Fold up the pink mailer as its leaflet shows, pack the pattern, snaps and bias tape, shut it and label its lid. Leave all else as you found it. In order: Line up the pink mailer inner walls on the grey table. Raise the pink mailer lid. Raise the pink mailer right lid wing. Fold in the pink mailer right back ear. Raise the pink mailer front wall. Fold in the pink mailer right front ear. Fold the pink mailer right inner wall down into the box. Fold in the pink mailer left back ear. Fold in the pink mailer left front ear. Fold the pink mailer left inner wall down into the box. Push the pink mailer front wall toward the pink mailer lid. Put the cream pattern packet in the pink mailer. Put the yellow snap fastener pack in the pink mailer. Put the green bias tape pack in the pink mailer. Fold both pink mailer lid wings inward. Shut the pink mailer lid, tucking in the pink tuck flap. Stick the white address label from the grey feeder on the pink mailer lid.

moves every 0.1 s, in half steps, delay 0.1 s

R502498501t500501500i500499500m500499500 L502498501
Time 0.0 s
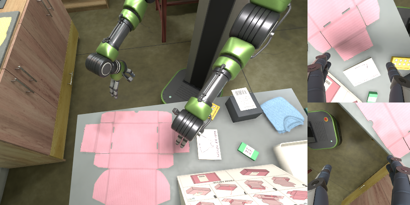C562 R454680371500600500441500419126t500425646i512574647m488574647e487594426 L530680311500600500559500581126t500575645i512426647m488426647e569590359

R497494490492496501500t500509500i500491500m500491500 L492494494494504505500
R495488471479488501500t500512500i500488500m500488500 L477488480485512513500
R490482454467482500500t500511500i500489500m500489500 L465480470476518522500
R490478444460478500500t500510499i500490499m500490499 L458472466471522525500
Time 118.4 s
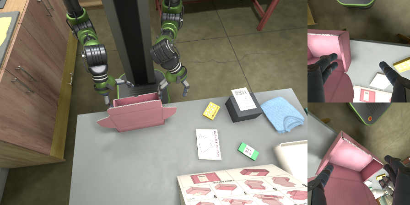C562 R454675351540592498554479581121t500430645i512568646m488568647e403649439 L514677355491597476599512510099t500559646i512442647m488442647e516649447

R477538507484508528500 L519500527
R489556504491504516500 L511500516508502493500
R499568502 L502500507502500497500
R504570498
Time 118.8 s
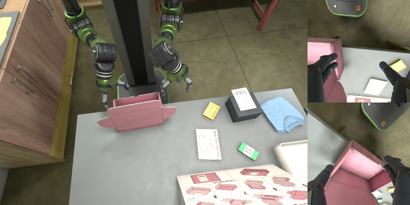C562 R449681352522596486560497580121t500430645i512568646m488568647e400649442 L518677359499599487599503510099t500559646i512442647m488442647e515649445

R513550490 L500500500
R519528482
R518508483
hold
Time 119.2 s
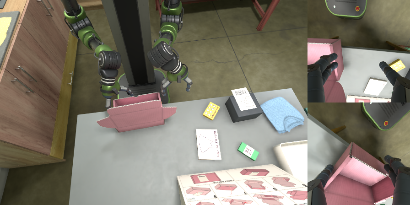C562 R451690350522597486560498580121t500430645i512568646m488568647e400649442 L518677359500599488599502511099t500559646i512442647m488442647e515649444

hold
R502500501
hold
hold
hold
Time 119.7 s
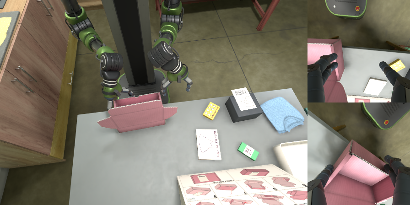C562 R452691349522597486560498580121t500430645i512568646m488568647e401649440 L518677359500599488599502511099t500559646i512442647m488442647e515649444

Rt500501501 L500500503
R500498503 L501498506
L500498507
Rt500501500
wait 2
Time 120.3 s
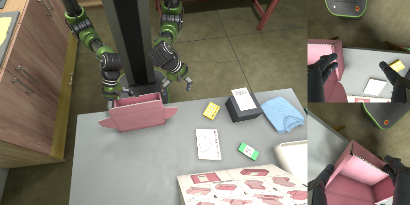C562 R452690349522597486560498580120t500431646i512568646m488568647e401649440 L518677360500599488599502511099t500559646i512442647m488442647e515649445

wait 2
B501500500
B503500500
B504501500
B506501500
B507501500
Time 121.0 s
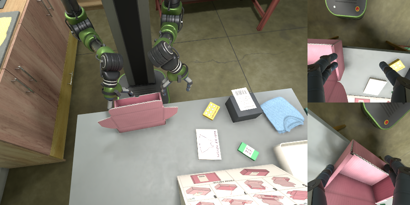C562 R453690348522597486560498580120t500431646i512568646m488568647e402649439 L518677359500599488599502511099t500559646i512442647m488442647e516649444

B509501500
Rm500499500 B510501500
B511501500
B511501500
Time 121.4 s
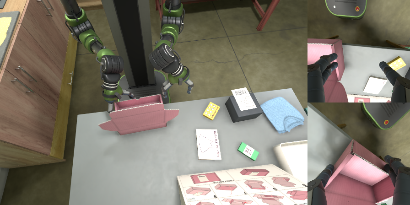C562 R453690345522597486560498580120t500431646i512568646m488569647e403649436 L519677356500599488599502511099t500559646i512442647m488442647e516649441

B510501500
B510501500
B510501500
L500498503 B510502500
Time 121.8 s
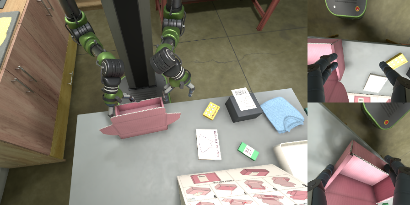C562 R454690340522597486560498580120t500431646i512568646m488568646e403649432 L520677351500599488599502511099t500559646i512442647m488442647e517649437

B509501500
B508501500
B506501500
B505501500
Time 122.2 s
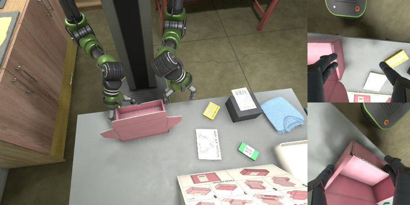C562 R455690337522597486560498580120t500431646i512568646m488568646e404649428 L521677348499599488599502511099t500559646i512442647m488442647e518649433

Rm500499500
hold
B501500500
B502500500
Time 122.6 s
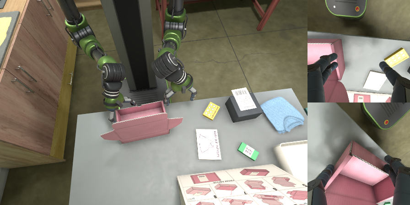C562 R456690335522597486560498580119t500431646i512568646m488568646e405649427 L522677346499599488599502511099t500559646i512442647m488442647e519649432

B504500500
B506501500
B508501500
Rm500501500 B508501500
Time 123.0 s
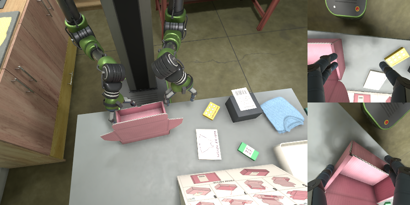C562 R456690334522597486560498580119t500431646i512568646m488568646e405649425 L522677345500599488599502511099t500559646i512442647m488442647e519649430

B509501500
B510501500
Rm500499501 B511501500
B511501500
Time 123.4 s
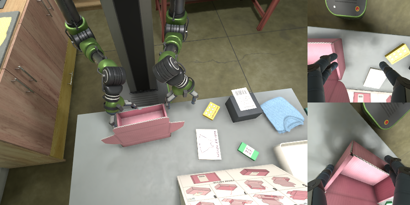C562 R457690330522597486560498580120t500431646i512568646m488569646e406649422 L523677341500599488599502511099t500559646i512442647m488442647e520649427

B511502500
Rm500498501 B510502500
B509501500
Rm500498500 B508501500
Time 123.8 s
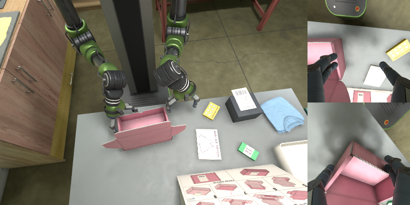C562 R458690326522597486560498580120t500431646i512568646m488569647e407649418 L524677337500599488599502511099t500559646i512442647m488442647e521649422

Rm500498500 B507501500
Rm500498500 B506501500
B505500500
hold
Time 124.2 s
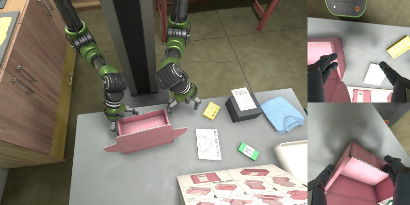C562 R459690323522597486560498580119t500431646i512568646m488567647e408649415 L524677334500599488599502511099t500559646i512442647m488442647e522649420

hold
B502500500
Rm500501500 B504501500
B507501500
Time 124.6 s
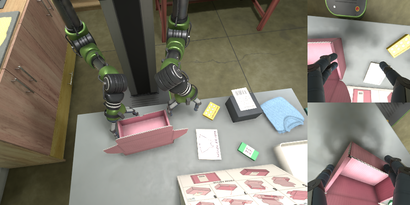C562 R459690322522597486560498580119t500431646i512568646m488567647e408649414 L525677333500599488599502511099t500559646i512442647m488442647e522649419

B508501500
B510501500
B510501500
Rm500499500 B509501499
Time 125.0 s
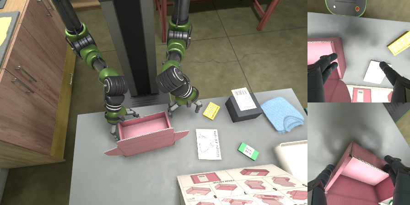C562 R460690319522597486560498580120t500431646i512568646m488569647e409649411 L525677330500599488599502511099t500559646i512442647m488442647e523649416

B508501500
B506501500
Rm500499500
Rm500499500
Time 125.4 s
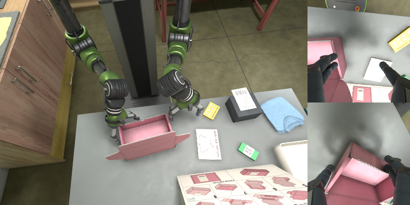C562 R460690316522597486560498580120t500431646i512568646m488568646e409649407 L526677327500599488599502511099t500559646i512442647m488442647e523649412

hold
hold
hold
Rm500501500
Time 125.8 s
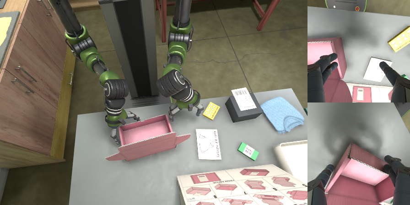C562 R460690316522597486560498580119t500431646i512568646m488567646e409649407 L526677327500599488599502511099t500559646i512442647m488442647e523649412

hold
hold
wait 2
R499490502e500492500 L499490502e500492500
R499476502e500476500 L499476502e500476500
